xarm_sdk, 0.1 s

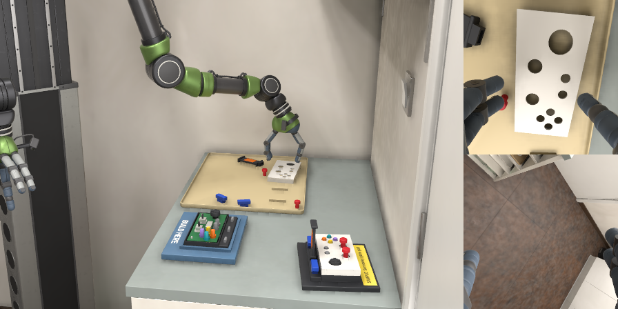R 310 -220 1003, 58 0 -82, 82 0 58, 126, tips 0 -75 146, 12 74 147, -12 74 147. L 272 675 893, -3 -2 -100, 81 58 -4, 77, tips 0 48 146, 12 -46 148, -12 -46 148. Base. Camera 1600 -653 1534, -73 61 -32, 64 77 0
right.set_servo_cartesian([309.6, -220.4, 1003.4, 144.7, 0.2, 89.8])
right.set_gripper_position(850)
right.move_thumb(0.0, -74.9, 145.6)
right.move_index(11.5, 73.7, 146.7)
right.move_middle(-11.5, 73.7, 146.7)
left.set_servo_cartesian([271.6, 674.9, 893.4, -177.8, 0.0, 125.7])
left.set_gripper_position(518)
left.move_thumb(0.0, 47.8, 146.0)
left.move_index(11.5, -46.2, 147.7)
left.move_middle(-11.5, -46.3, 147.7)
base.move(0.0, 0.0, 0.0)

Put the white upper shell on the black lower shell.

right.move_index(11.5, 73.6, 146.8)
right.move_middle(-11.5, 73.6, 146.8)
left.set_servo_cartesian([273.2, 675.9, 892.4, -178.2, -0.1, 125.7])
left.set_gripper_position(641)
left.move_thumb(0.0, 56.9, 145.8)
left.move_index(11.5, -56.0, 146.4)
left.move_middle(-11.5, -55.8, 146.4)
